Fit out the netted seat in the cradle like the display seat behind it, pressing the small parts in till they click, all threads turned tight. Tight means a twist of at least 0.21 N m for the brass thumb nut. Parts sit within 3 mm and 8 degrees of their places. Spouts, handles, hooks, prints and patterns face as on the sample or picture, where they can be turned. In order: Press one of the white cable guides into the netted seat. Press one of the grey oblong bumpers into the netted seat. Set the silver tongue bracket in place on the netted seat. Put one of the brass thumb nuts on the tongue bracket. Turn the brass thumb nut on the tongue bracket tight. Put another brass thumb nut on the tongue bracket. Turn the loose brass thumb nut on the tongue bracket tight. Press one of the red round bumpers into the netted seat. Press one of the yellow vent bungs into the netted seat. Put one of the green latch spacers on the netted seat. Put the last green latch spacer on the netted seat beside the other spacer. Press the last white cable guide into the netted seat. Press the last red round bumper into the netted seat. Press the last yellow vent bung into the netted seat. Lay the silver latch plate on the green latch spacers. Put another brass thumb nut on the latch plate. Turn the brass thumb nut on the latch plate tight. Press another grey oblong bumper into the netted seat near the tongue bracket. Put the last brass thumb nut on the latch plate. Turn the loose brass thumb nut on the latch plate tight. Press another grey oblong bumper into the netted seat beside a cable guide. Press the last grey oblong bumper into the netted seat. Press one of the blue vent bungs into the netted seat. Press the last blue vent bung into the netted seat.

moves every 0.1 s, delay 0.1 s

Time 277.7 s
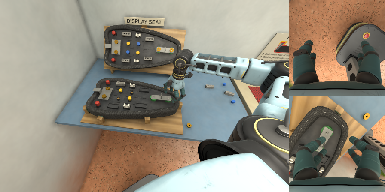C550 R540627354498600499556501417050t518469631i519535631m481535631r481467631e601557308 L427745197500600500554500584112t519566631i519434631m481434631r481566631e428615180 E471550

R530520472498453501500i500495500m500495500r500504500
R530521472498453501500t500506499i500493499m500492499r500509499
R529522472498453501500t500501500i500498500m500498500r500501500
R529521473498453500500i500499500m500499500r500501500
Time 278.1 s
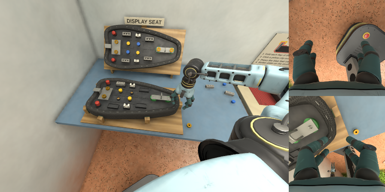C550 R550633345498600496590500457038t518473631i519528631m481527631r481473631e607555299 L427745197500600500554500584112t519566631i519434631m481434631r481566631e428615180 E471550

R529522473498453500500r500498500e513495479
R529521473498453500500e512496479
R529521472498453500500
R527520474498455500500
